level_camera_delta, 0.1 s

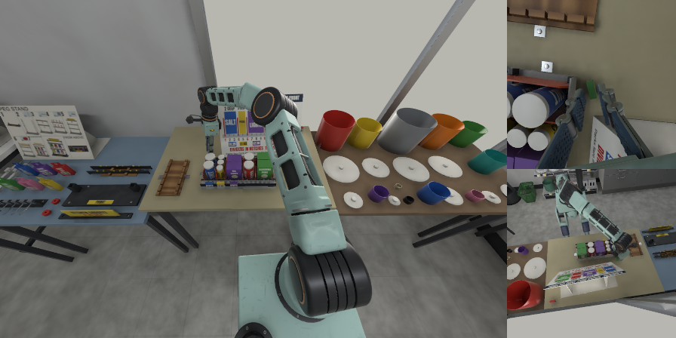R -223 609 611, -18 98 -8, -39 0 92, 23. Base. Camera 1477, 0 78 62, 100 0 0

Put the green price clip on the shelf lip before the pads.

R498513499
